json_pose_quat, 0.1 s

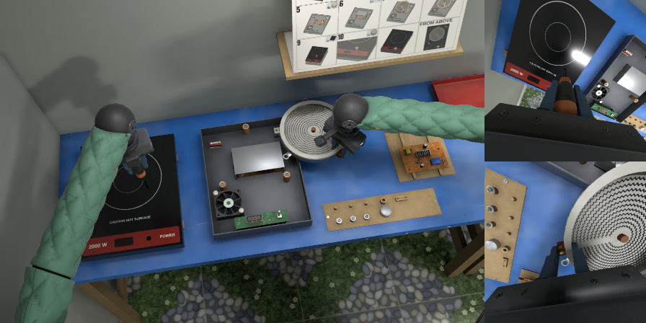R 738 -84 96, 1 0 -100, 88 48 1, 25. L 770 470 246, 0 0 -100, 15 -99 0, 29. Base. Camera 105 317 1415, 46 -8 -89, -26 -96 -5
{"right": {"position": [0.738, -0.084, 0.096], "rotation": [0.005, 0.508, 0.861, 0.004], "gripper": 0.025}, "left": {"position": [0.770, 0.470, 0.246], "rotation": [0.000, 0.997, 0.073, 0.000], "gripper": 0.029}, "base": [0.000, 0.000, 0.000]}

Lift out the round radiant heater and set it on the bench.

{"right": {"position": [0.742, -0.129, 0.091], "rotation": [0.009, 0.510, 0.860, 0.008], "gripper": 0.000}, "left": {"position": [0.770, 0.469, 0.247], "gripper": 0.000}}
